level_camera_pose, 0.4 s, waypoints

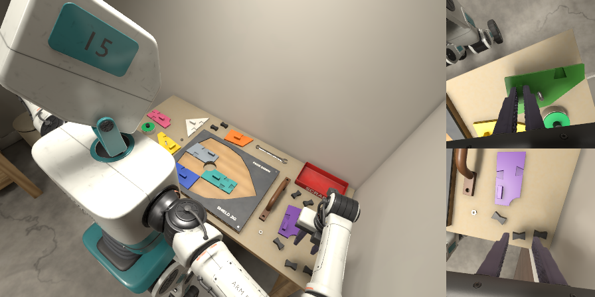R 298 745 238, 0 100 0, 86 0 -51, 44. L -379 804 722, 0 100 0, -65 0 76, 11. Base. Camera 882, 4 76 64, 100 -5 0
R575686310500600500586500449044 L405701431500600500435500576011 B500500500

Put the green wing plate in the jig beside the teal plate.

L429698416500600500513500599000
